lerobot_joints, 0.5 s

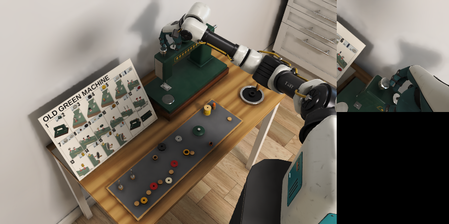R joints 25 53 78 39 -70 16, 499 -615 288, 1 0 -100, 90 -43 0, 36, tips 14 23 125, 24 78 126, 7 71 125, -10 40 66, -22 39 60. Torso joints 427. Base. Camera 261 391 1222, 15 -59 -80, -97 -24 0
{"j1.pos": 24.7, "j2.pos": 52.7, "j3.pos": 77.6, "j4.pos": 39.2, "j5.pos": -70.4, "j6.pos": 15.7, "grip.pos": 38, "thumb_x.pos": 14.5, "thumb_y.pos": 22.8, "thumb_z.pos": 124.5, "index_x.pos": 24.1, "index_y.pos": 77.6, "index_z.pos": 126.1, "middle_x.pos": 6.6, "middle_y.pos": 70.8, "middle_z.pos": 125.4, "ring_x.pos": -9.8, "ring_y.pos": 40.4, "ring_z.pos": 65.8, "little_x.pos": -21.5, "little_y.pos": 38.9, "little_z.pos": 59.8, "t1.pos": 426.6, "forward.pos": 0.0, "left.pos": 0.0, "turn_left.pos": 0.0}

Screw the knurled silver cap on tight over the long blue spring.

{"j1.pos": 19.2, "j2.pos": 52.9, "j3.pos": 86.8, "j4.pos": 37.9, "j5.pos": -72.5, "j6.pos": 22.9, "grip.pos": 33, "thumb_x.pos": 14.6, "thumb_y.pos": 22.9, "thumb_z.pos": 124.5, "index_x.pos": 24.0, "index_y.pos": 69.3, "index_z.pos": 125.4, "middle_x.pos": 6.8, "middle_y.pos": 70.5, "middle_z.pos": 125.4, "ring_x.pos": -9.9, "ring_y.pos": 40.4, "ring_z.pos": 65.3, "little_x.pos": -21.3, "little_y.pos": 38.8, "little_z.pos": 59.8, "t1.pos": 426.6, "forward.pos": -0.1, "left.pos": 0.0, "turn_left.pos": 0.0}
